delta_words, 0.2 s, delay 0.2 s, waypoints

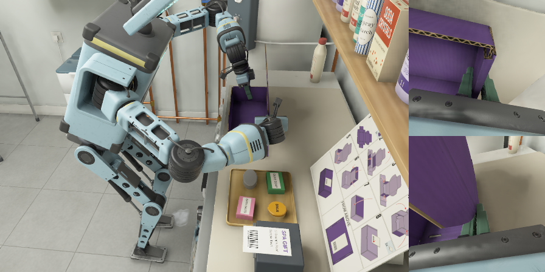R 228 705 1020, 13 38 92, 99 -5 -11, 3. L 181 735 1245, 33 94 -4, 15 -1 99, 16. Base. Camera 1631, -2 61 79, 100 3 0

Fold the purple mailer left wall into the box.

R right 1 down 1 near 1 tipaway 0 close 1 L right 27 up 2 near 5 tipnear 2 tipright 13 B500500500
